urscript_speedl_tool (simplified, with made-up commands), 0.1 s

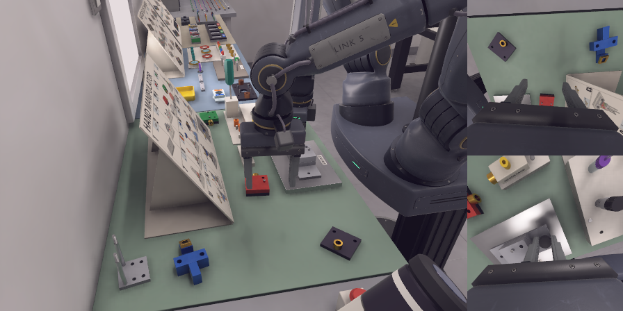R 147 503 793, 0 100 0, 20 0 98, 23. L 54 415 522, 0 100 0, -100 0 -2, 72. Base. Camera 1323, -2 56 83, 100 4 0

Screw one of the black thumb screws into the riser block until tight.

right: speedl(in_tool([-0.002, -0.003, 0.002, 0.01, -0.01, 2.03]), a=5)
right: rq_move(255)
left: speedl(in_tool([0.000, 0.000, 0.000, 0.00, 0.00, 0.00]), a=5)
left: rq_move(88)
set_base([0.000, 0.000, 0.00])
